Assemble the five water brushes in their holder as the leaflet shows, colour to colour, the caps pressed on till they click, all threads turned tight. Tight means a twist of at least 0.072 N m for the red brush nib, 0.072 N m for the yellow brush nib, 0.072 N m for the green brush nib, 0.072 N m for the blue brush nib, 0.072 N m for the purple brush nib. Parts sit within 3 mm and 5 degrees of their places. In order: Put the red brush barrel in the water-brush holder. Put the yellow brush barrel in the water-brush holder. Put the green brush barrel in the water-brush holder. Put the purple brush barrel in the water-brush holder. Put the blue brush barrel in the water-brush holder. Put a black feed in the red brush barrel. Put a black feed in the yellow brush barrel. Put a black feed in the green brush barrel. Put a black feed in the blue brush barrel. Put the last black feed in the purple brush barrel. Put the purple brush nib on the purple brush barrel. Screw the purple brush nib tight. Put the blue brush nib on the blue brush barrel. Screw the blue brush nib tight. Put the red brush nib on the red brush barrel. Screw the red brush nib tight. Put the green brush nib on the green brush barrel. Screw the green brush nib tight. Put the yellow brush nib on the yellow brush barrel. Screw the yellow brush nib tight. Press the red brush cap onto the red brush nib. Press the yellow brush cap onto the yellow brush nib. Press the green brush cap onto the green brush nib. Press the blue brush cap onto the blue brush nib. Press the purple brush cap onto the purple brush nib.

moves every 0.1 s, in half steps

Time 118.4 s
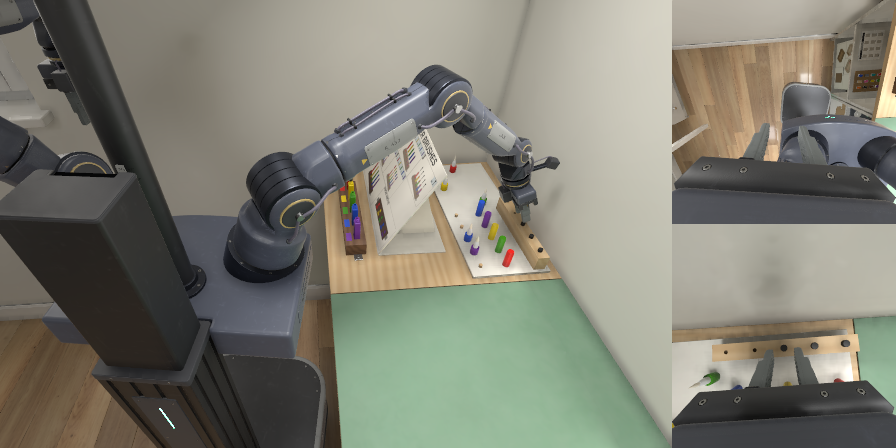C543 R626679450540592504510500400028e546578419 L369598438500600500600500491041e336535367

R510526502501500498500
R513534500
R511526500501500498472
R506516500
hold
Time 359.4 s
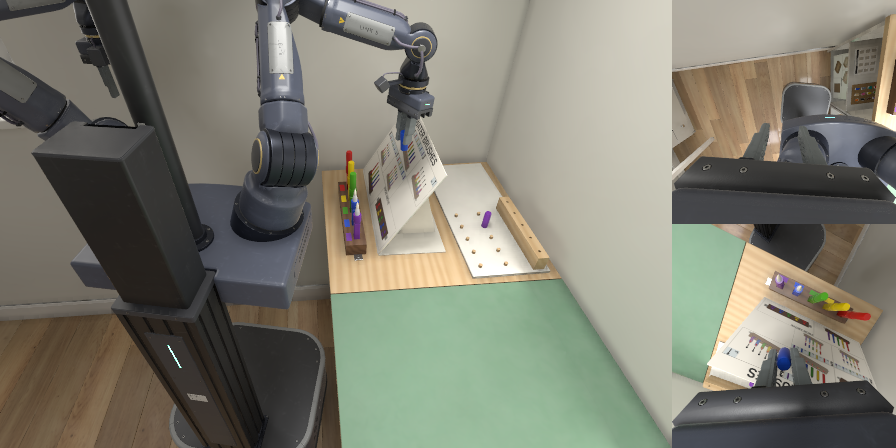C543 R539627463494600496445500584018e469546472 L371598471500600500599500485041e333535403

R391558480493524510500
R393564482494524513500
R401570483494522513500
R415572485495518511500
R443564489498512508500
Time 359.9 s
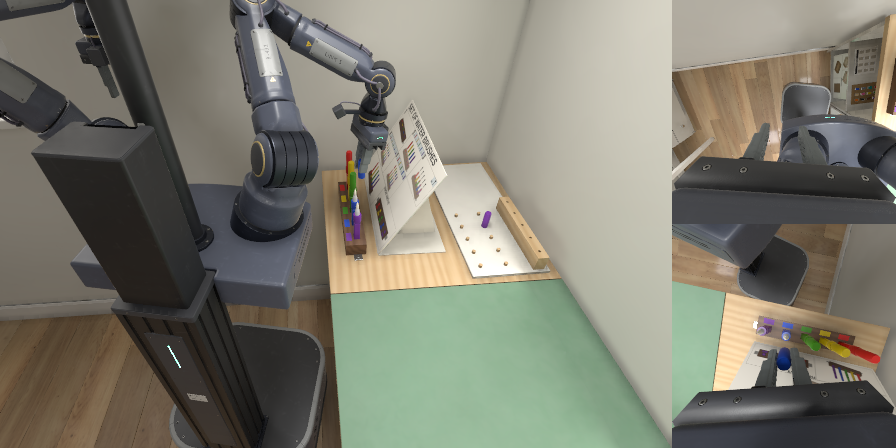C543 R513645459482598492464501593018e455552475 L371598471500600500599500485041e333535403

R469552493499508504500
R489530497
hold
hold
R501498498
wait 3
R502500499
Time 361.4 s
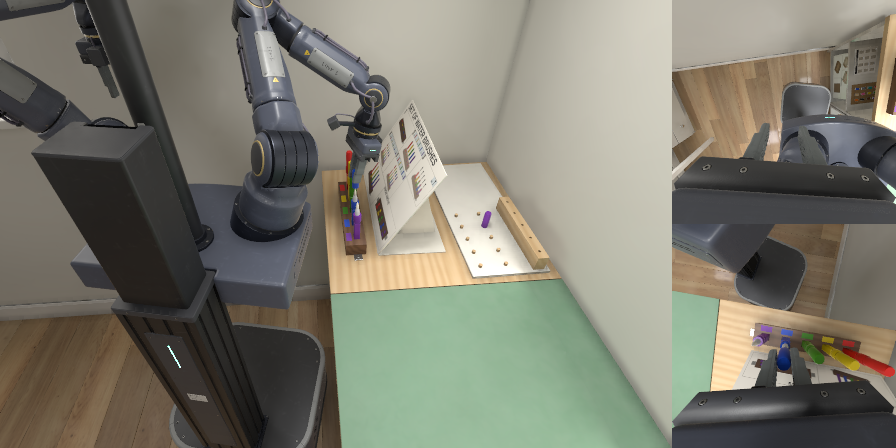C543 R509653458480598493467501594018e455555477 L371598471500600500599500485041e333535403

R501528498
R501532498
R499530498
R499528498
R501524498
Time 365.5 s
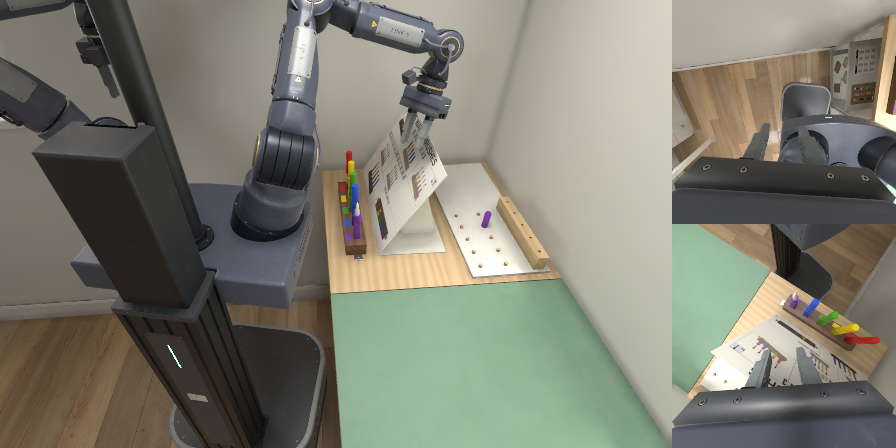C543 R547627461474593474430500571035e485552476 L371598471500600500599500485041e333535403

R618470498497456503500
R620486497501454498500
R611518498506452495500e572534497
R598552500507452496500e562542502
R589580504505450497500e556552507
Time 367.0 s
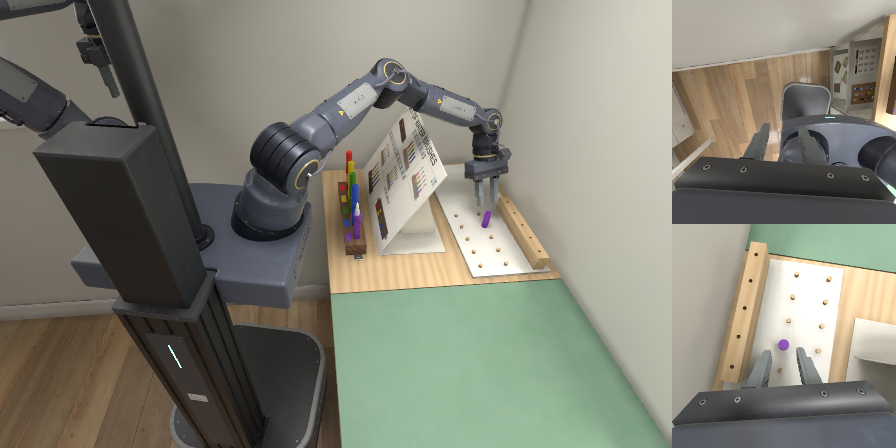C543 R605681464514591462406499466035e527595476 L371598471500600500599500485041e333535403

hold
hold
hold
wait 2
R496496501
hold
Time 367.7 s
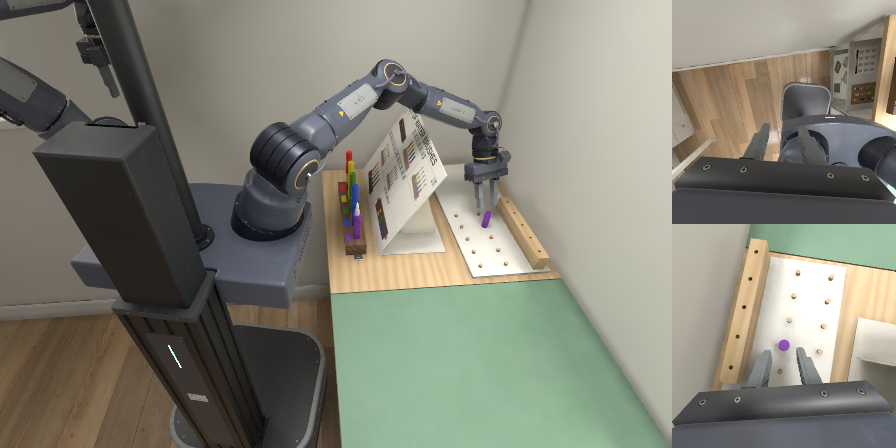C543 R605682465514591462406500465035e527595476 L371598471500600500599500485041e333535403

hold
hold
R500512492
R502526486
R503534482
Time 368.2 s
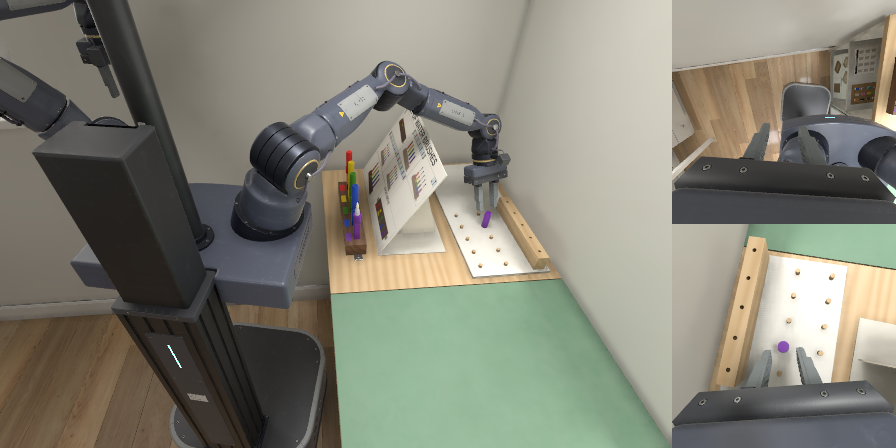C543 R606685463514591462406500466035e528597475 L371598471500600500599500485041e333535403

R505532485
R505528485
R502524488500500500465
R500512492
R499506496
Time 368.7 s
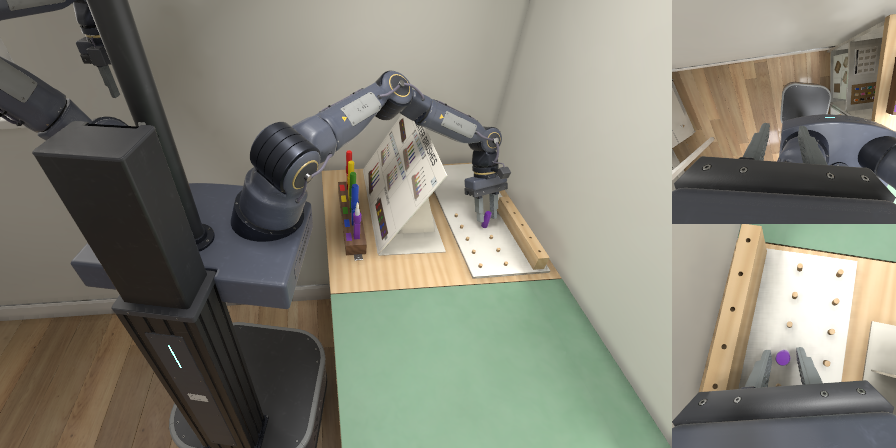C543 R607692460514591462406500466031e530602474 L371598471500600500599500485041e333535403

hold
hold
hold
hold
R497480497e491494508
R494458492498506499500e489478507
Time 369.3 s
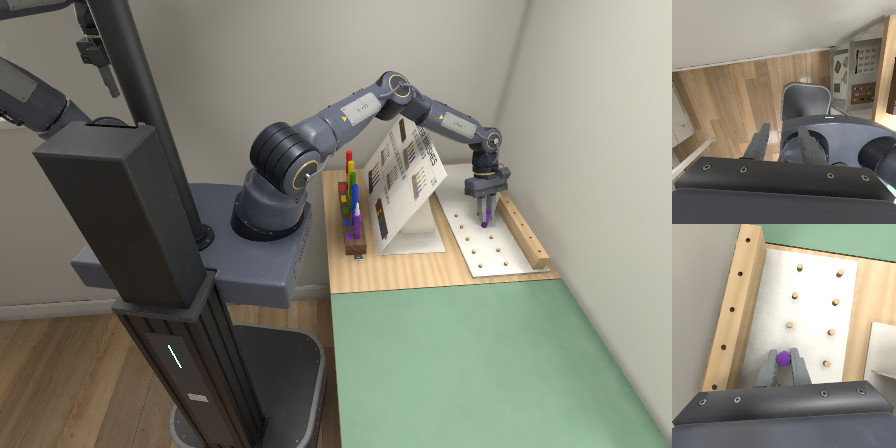C543 R607691460514591462406500465017e529602474 L371598471500600500599500485041e333535403

R481436471496522499500e490460505
R467424450496542499500e489448501
R453416434496556499500e490446499
R445412425494564500500
R438414423496568501500
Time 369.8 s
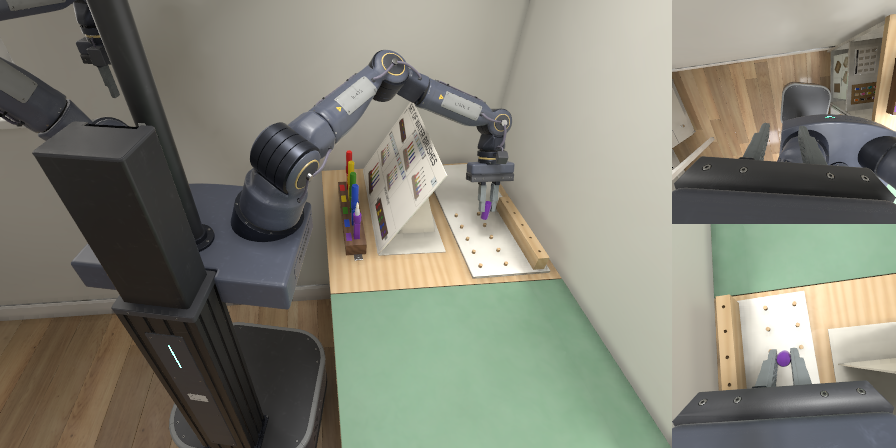C543 R598672447499590456400500503017e526589475 L371598471500600500599500485041e333535403

R433416423498570501500
R430422429500566500500
R425424429502566499500
R418430433505564497500
R410438439508562494500e474432484
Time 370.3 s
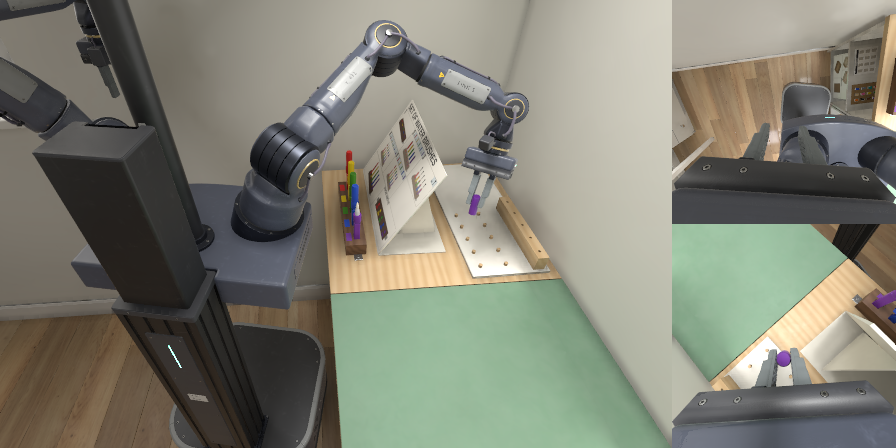C543 R579652429475591466420501560017e523571470 L371598471500600500599500485041e333535403

R400448451511562491500e457430489
R393458466510560488500e446432492
R385472488507558492500e436444504
R378484509504556495500
R380498531500552500500
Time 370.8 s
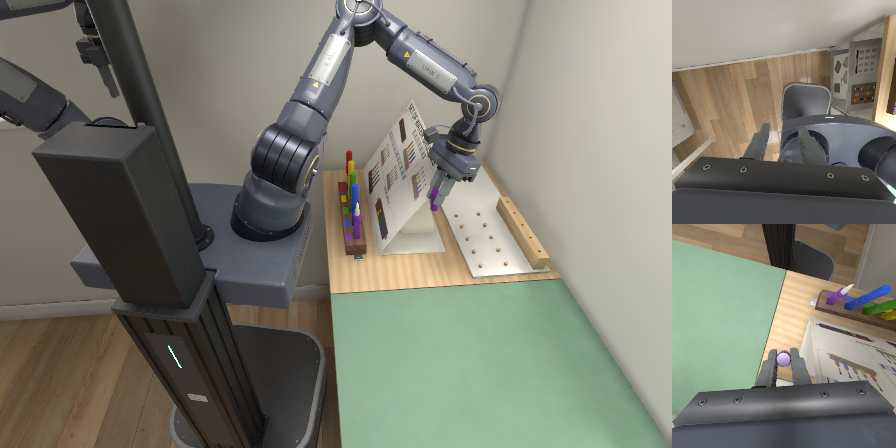C543 R550642423471595489463500593017e508555469 L371598471500600500599500485041e333535403

R382506544498550506500
R385512555498546508500
R388516560499544510500
R394522560499540510500
R404526556501536511500
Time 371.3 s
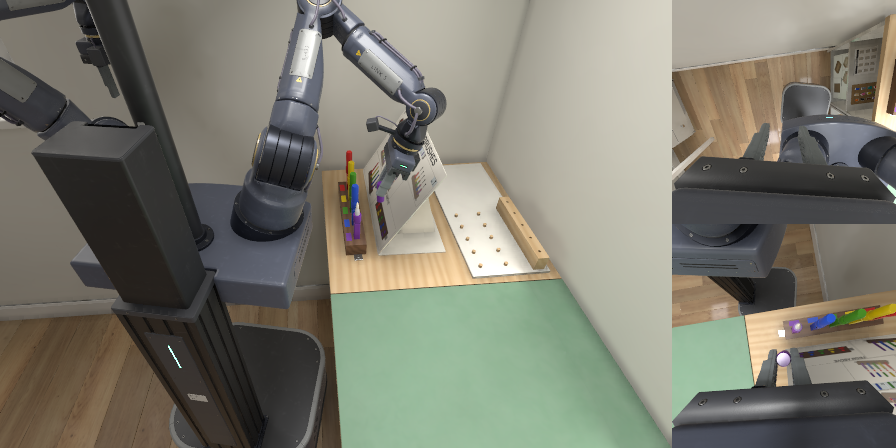C543 R520646437463593501504500600017e488554477 L371598471500600500599500485041e333535403

R430528544502526507500e454518522
R454526528501518504500e474518517
R478518512e489510507
hold
R501500498500502500500
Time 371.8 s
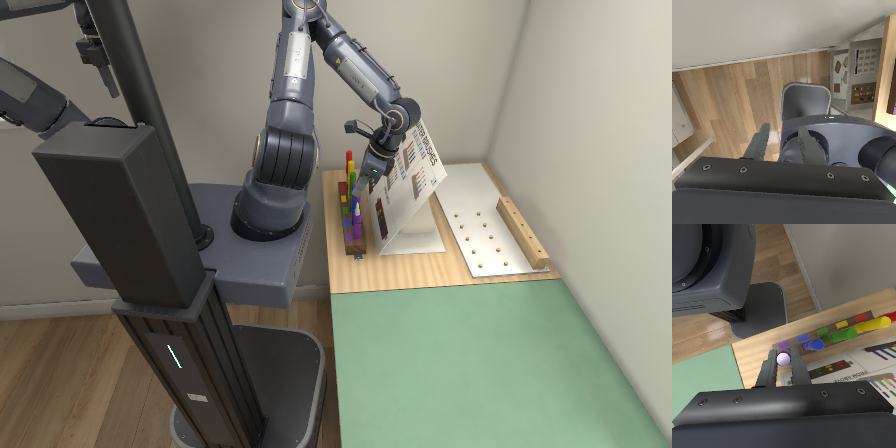C543 R509652444460591507518500598017e481557481 L371599471500600500599500485041e333535403

hold
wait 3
R501500498
R502500499
hold
hold
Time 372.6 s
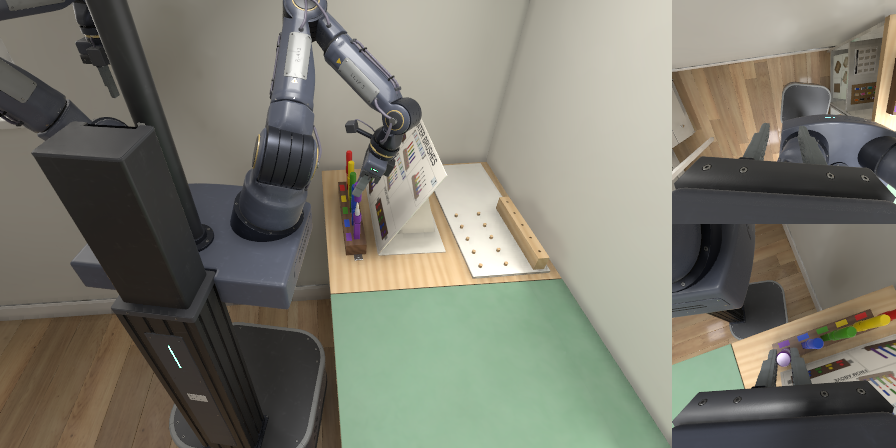C543 R510652444460591507519500598017e481557481 L371598471500600500599500485041e333535403

hold
R498512499502500501500
R498524499
R501532498
R501530498
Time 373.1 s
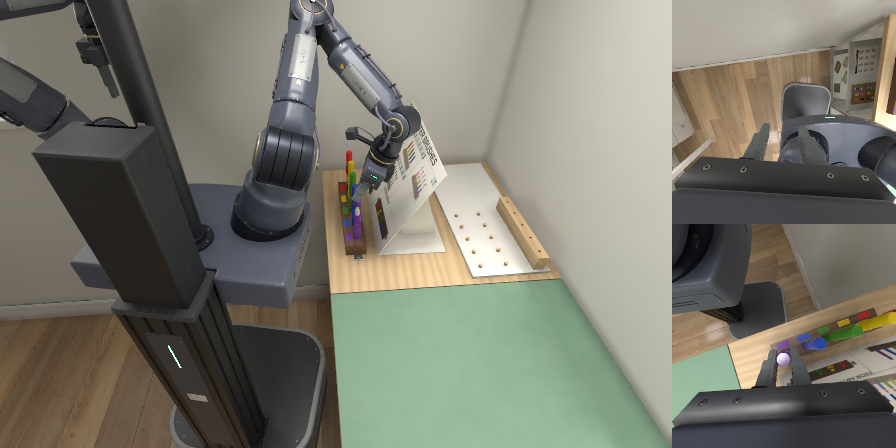C543 R510657444460591508519500598017e484559482 L371598471500600500599500485041e333535403

R499528498
R499526498
R501524498
R501522498
R500518500
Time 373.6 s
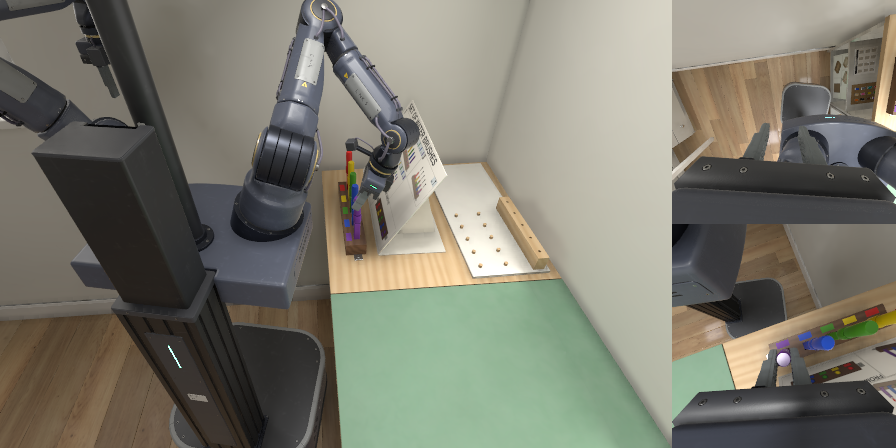C543 R510664444460591508519500598017e489563483 L371598471500600500599500485041e333535403

R501514498
R499514498
R499518498
R500520500
R500518500
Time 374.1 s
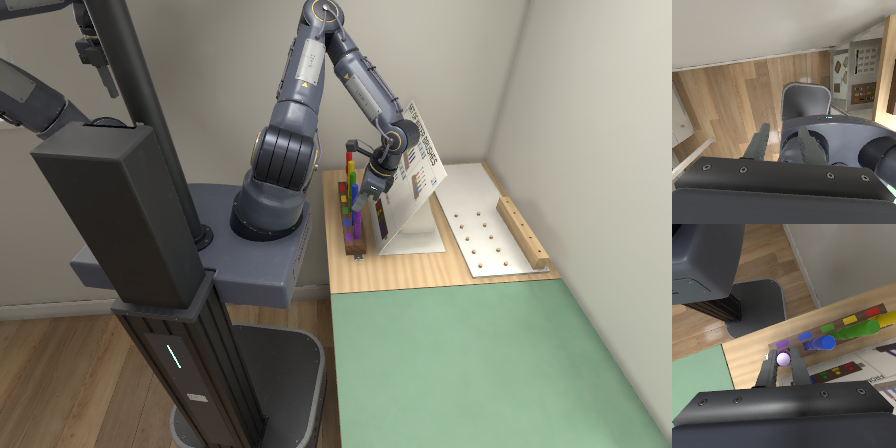C543 R510664444459591508519500598017e490564483 L370599471501600500599500485041e333535403

R499510498
R499502498
R498492499
R498484499
R499484498
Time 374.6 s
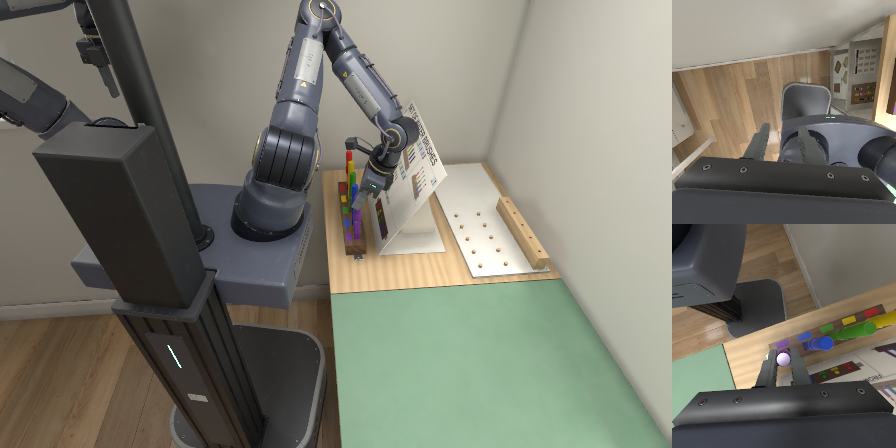C543 R510662444460591508519500598017e488563483 L371598471500600500599500485041e333535403

hold
hold
hold
R501508498e506514506
R501516498499500502513
R500514500
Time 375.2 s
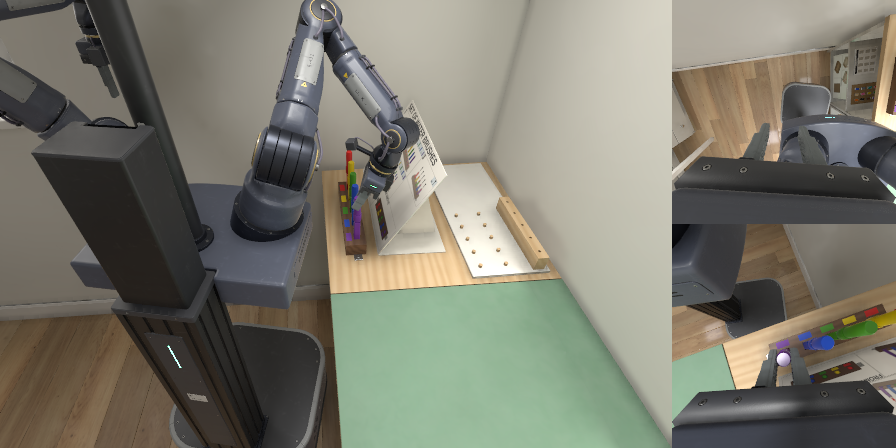C543 R510663444460591508519500598017e489564484 L371598471500600500599500485041e333535403

hold
hold
hold
hold
R501496496
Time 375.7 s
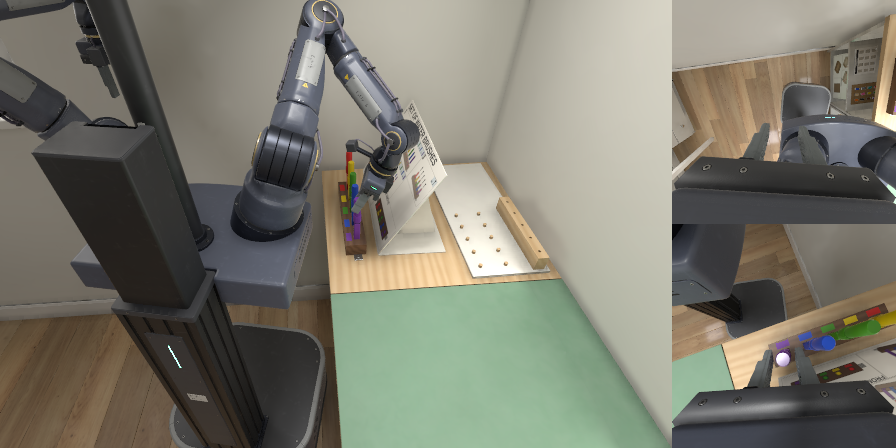C543 R510664444459591508519500598030e489565484 L371598471500600500599500485041e333535403

R507482496
R516466496
R521454494
R522448490501498498519
R524434476501500498500
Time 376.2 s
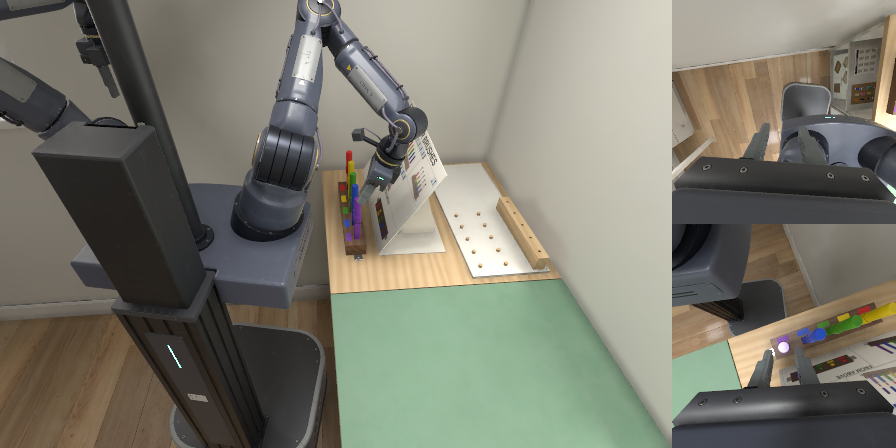C543 R514655443460591508519500598030e488559481 L371598471500600500599500485041e333535403

R524426461501502498500
R521434458
R516448467499498502500
R508472481
R502490492
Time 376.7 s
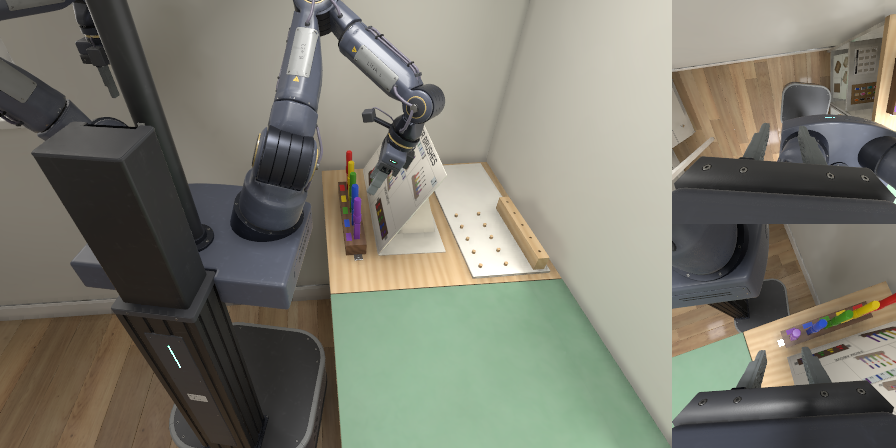C543 R519640435460591508519500598049e489552475 L371598471500600500599500485041e333535403

R501500498499500502500
R500500500
hold
hold
hold
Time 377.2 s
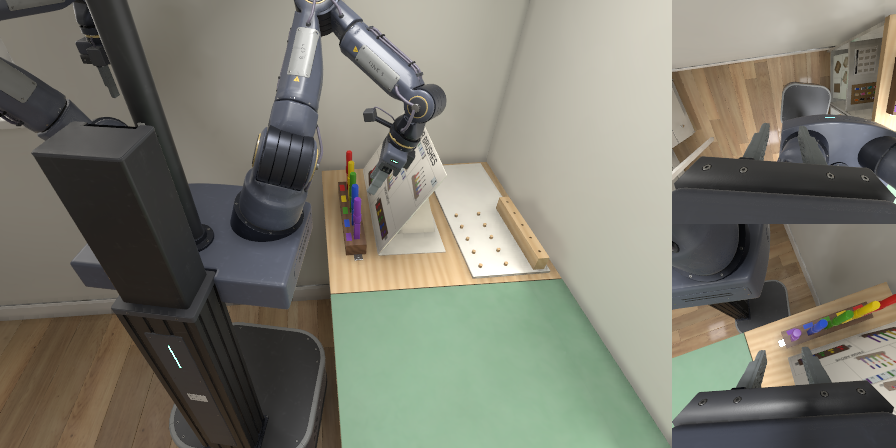C543 R519640435459591508518500598049e489552475 L371598471500600500599500485041e333535403

hold
hold
hold
hold
hold
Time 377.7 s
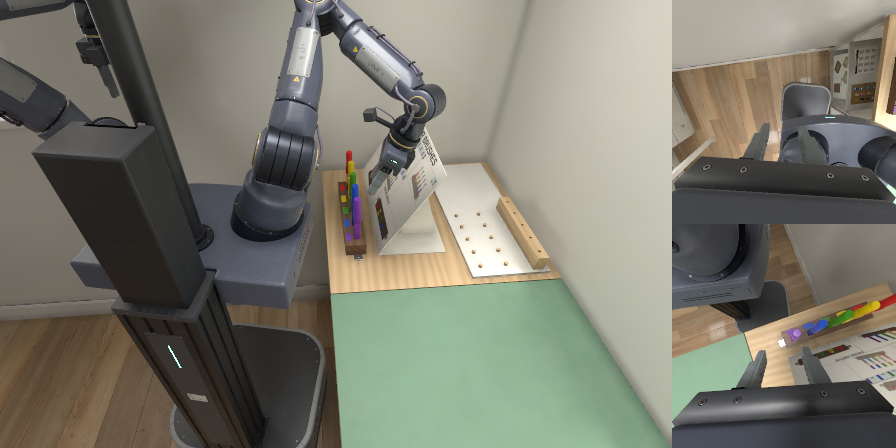C543 R519640435459591508519500598049e489552475 L371598471500600500599500485041e333535403

done
